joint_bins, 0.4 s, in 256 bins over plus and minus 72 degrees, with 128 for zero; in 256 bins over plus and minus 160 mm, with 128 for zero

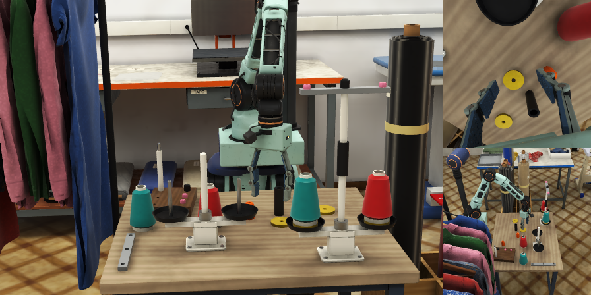R joints -24 25 -26 112 15 47 20, 467 22 100, -1 1 -100, -49 -87 0, 79. Torso joints 229. Base. Camera 2078 -131 656, -97 2 -26, 2 100 -2

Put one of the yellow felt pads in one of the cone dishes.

124 133 132 135 131 115 132 146 128 128 128 128
